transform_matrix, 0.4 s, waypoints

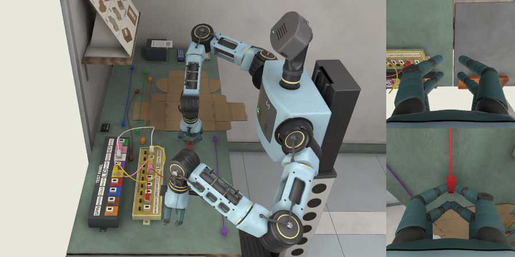R 346 -192 39, -7 -22 -97, 96 -27 -1, 8, tips 19 -11 130, 19 13 131, -19 5 127, -19 -5 127. L 464 316 184, 14 -2 -99, 12 99 0, 28, tips 18 22 131, 19 -22 131, -19 -22 131, -19 22 131. Base. Camera 523 1091 1173, -11 -76 -64, -99 11 4
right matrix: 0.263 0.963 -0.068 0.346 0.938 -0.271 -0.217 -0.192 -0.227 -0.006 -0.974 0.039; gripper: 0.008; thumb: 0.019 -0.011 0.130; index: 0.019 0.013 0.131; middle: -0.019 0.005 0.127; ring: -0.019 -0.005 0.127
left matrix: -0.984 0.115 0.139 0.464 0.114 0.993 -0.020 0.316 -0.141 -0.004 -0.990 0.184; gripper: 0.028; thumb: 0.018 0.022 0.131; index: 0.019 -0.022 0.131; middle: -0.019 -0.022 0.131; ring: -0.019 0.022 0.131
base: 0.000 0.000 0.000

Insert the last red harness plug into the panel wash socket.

right matrix: 0.064 0.973 -0.221 0.353 0.996 -0.048 0.073 -0.151 0.061 -0.225 -0.972 0.096; gripper: 0.000; thumb: 0.019 0.003 0.123; index: 0.019 -0.014 0.116; middle: -0.019 -0.011 0.118; ring: -0.019 0.011 0.118
left matrix: -0.774 0.632 0.031 0.444 0.627 0.773 -0.099 0.243 -0.086 -0.057 -0.995 0.220; thumb: 0.018 0.023 0.131; middle: -0.019 -0.021 0.131; ring: -0.019 0.021 0.131
base: 0.000 0.000 -0.001
